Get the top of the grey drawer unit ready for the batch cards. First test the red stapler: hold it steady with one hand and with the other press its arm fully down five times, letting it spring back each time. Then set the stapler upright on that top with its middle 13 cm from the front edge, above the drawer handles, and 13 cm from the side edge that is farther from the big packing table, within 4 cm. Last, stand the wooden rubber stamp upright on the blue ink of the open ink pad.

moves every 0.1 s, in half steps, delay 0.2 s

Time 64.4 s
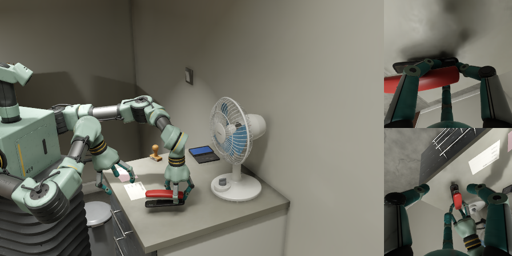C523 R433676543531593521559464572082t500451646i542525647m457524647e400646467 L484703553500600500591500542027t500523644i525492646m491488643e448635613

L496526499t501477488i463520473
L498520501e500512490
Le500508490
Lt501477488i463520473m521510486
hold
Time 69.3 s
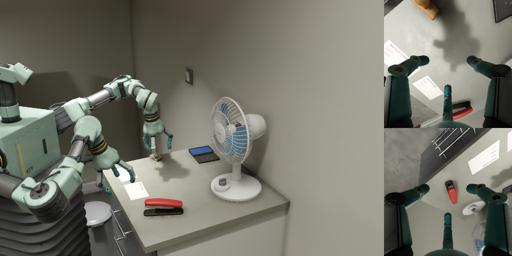C523 R433676543531593521559464572082t500451646i542525647m457524647e400646467 L458687635514599506590485541083t500550646i543475647m458475646e412633690

L455496623
L462498606505500495500
L469496583
L477498558
L486496534
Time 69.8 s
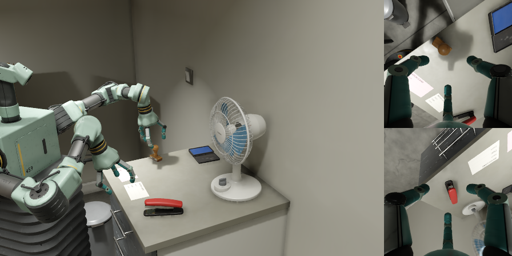C523 R433676544531593521559464572082t500451646i542525647m457524647e400647467 L451687658518598508589480541083t500550646i543475647m458475646e392645702

hold
hold
hold
hold
L500512500t500496500i496502500m504502500
L503528503t500488500i490506500m510506500
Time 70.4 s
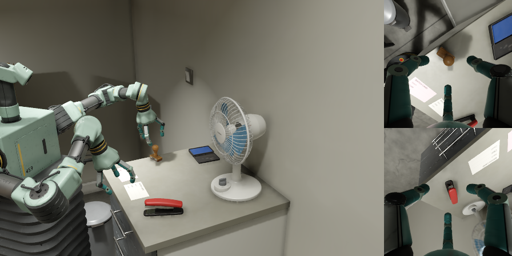C523 R433676543531593521559464572082t500451646i542525647m457524647e400647467 L449687663518598509589480541083t500550646i543475647m458475646e389648704

L509542504t500488500i490506500m510506500
L511548505t500488500i490506500m510506500
L512546503t500488500i489506500m510506500
L507540504500500498500t500488500i489506500m510506500
L506530501t500488500i489506500m510506500
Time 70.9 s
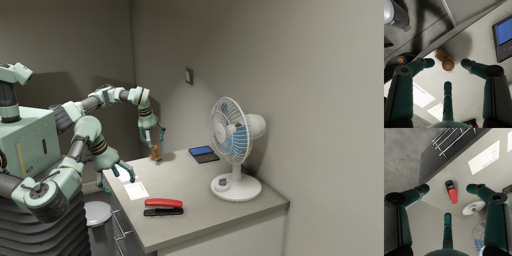C523 R433676543531593521559464572082t500451646i542525647m457524647e400647467 L451695664518598509589480541053t500534647i531482647m470482646e389649704

L504522501t500488500i489506500m510506500
L502512500t500488500i489506500m510506500
Lt500495500i495503500m509505500
L498502500t500497498i494504497m505503498
L498502500t500489493i483510490m515509491
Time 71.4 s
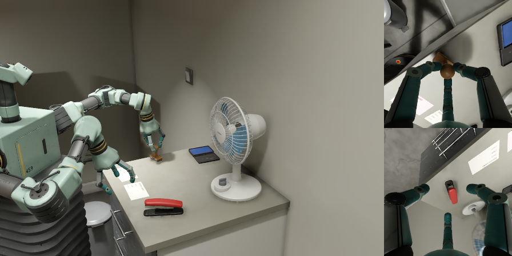C523 R433676543531593521559464572082t500451646i542525647m457524647e400646467 L453699664519598509589479541027t500520648i519489648m481489648e388649704

L498490500t500481489i474515483m523513484
L498476500t500479488i473515482m525514483
L498458500t500479489m525513484
L496448499t500483492i476513486m522512487
L497448497t500487494i481511489m517509490
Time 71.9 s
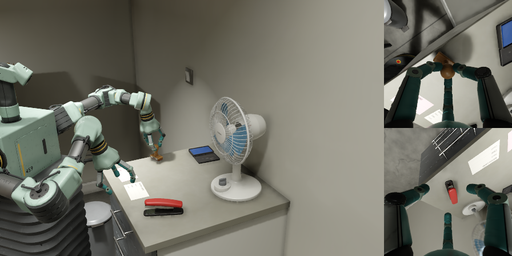C523 R434676544531593521559464572082t500451646i542525647m457524647e400647467 L453697664519598509589479541024t500519645i518490647m482490646e389649704

L497456497
L497470497
L496482499m518509490
hold
hold
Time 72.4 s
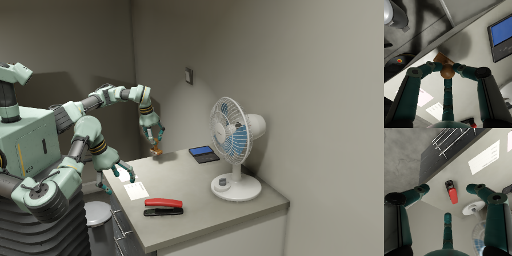C523 R433676543531593521559464572082t500451646i542525647m457524647e400647467 L453690664519598509589479541025t500519646i518489647m482490646e390647704

hold
L510496502500492500500
L525496506500484500500
L547496511500474500500
L562496517500466500500
L575496521500458500500
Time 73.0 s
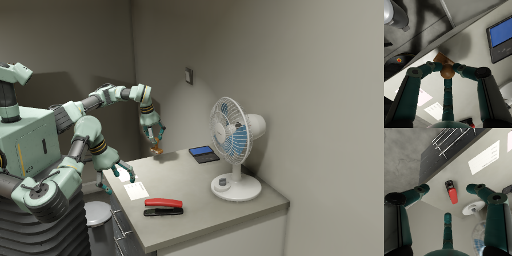C523 R433676543531593521559464572082t500451646i542525647m457524647e400647467 L455690665518598510587479545025t500519646i518489647m482490646e392646703

L585494525500454498500e562458466
L588494526500450498500e567452461
L592492527500448498500
L592492527500448498500t500484493i478513487m521510489
L592494527500448498500t500482492i476514485m523512487
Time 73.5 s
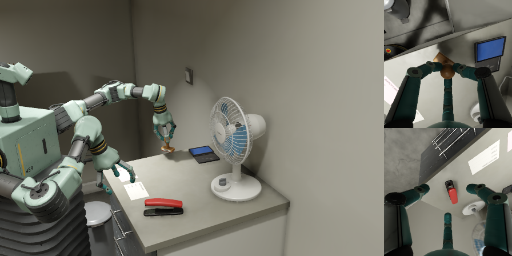C523 R434676543531593521559464572082t500451646i542525647m457524647e400646467 L470690669514598514571480568025t500519646i518489647m482490646e403639697

L590496526502450499500t500481490i474516482m525513484
L588496526502450499500t500481490
L583494524500454498500
L577494523500456498500
L569494519500460498500
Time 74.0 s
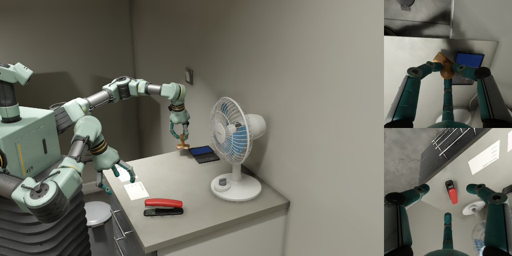C523 R433676543531593521559464572082t500451646i542525647m457524647e400646467 L488690675508598519544480588024t500518646i518490646m482490646e418632685

L564494518500464498500
L556496516500466498500
L550500514500470498500
L539506510500476498500
L529514507502482499500
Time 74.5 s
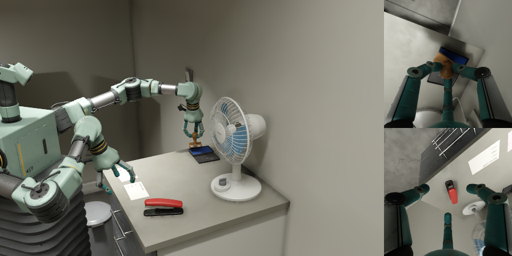C523 R433676543531593521559464572082t500451646i542525647m457524647e400646467 L502689679503598520520480596024t500518646i518490646m482490646e430631671

L517522504502488499500
L509528504
L502526500
L498520500
L497512497
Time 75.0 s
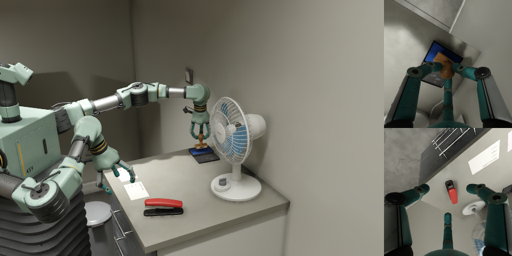C523 R433676543531593521559464572082t500451646i542525647m457524647e400646467 L508694680501598521510479597024t500518646i518490646m482490646e435635664

hold
hold
hold
hold
L494502499t500490496i486508493m514507494
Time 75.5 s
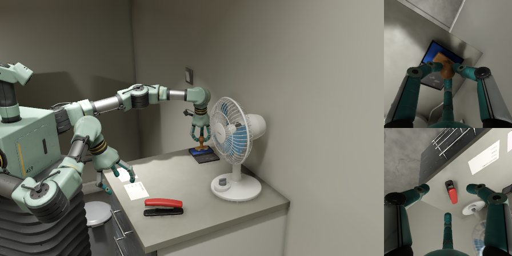C523 R433676543531593521559464572082t500451646i542525647m457524647e400646467 L508696681502598521509479597024t500519646i518490646m482490646e436636664

Lt500499500i500500501m501500500
Lt500501500i501499500m499499500
Lt500502500i502498500m498498500
Lt500503499i503498499m497498499
L494498499t500508500i507496500m493496500
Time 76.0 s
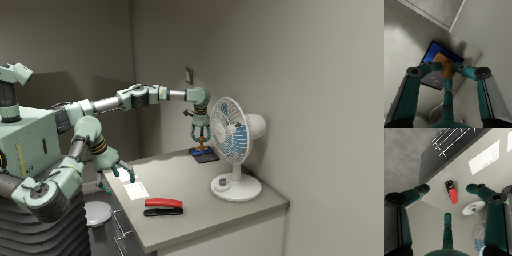C523 R433676543531593521559464572082t500451646i542525647m457524647e400646467 L508696681502598521509479597028t500521647i520489647m480489646e436636664

L495480495t500518500i513492500m486492501
L494460490t500523500i519489500m480488501
L492434484t500519500i516490500
L487416478
L471404468i505497500e484446508
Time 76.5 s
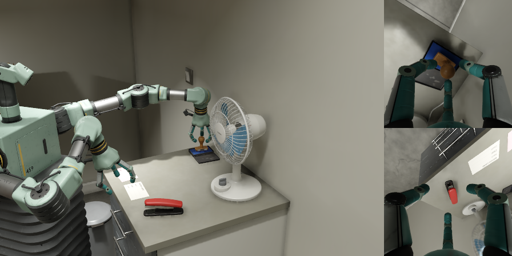C523 R433676543531593521559464572082t500451646i542525647m457524647e400646467 L508694680502598521509479597066t500542647i535480647m465480647e435634664

L450400459e468438529
L433406453e455438542
L423418452
L429436456
L441450465
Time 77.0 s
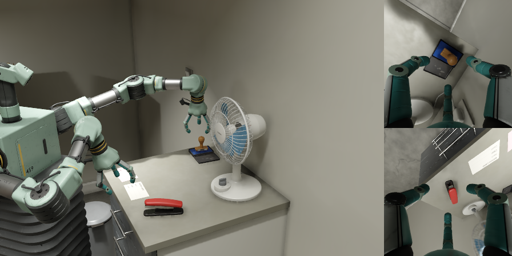C523 R433676543531593521559464572082t500451646i542525647m457524647e400646467 L501677673502598521509479597081t500548646i542476647m458476647e428623671

L461468476500500502500
hold
hold
hold
hold
